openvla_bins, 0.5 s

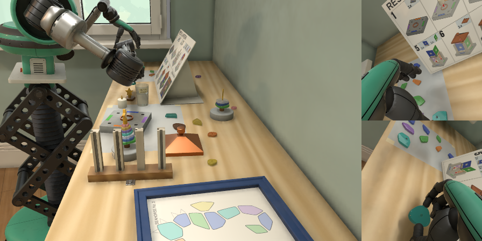R -227 -170 1470, -1 92 39, 19 -38 90, 19, tips 17 23 106, 17 70 108, 6 44 67, -10 40 60, -21 39 54. L -273 -376 1575, -5 92 38, -94 9 -34, 96, tips 15 12 123, 21 -106 124, 4 -106 125, -13 -107 122, -28 -104 102. Base. Camera 1268, 0 -92 -40

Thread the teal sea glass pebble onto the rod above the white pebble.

132 76 51 128 136 130 10 128 128 128 128 127 127 128 129 126 128 129 127 128 129 127 128 128 128 128 128 128 255 128 128 128 128 128 128 128 128 128 128 128 128 128 128 128 128 128 128
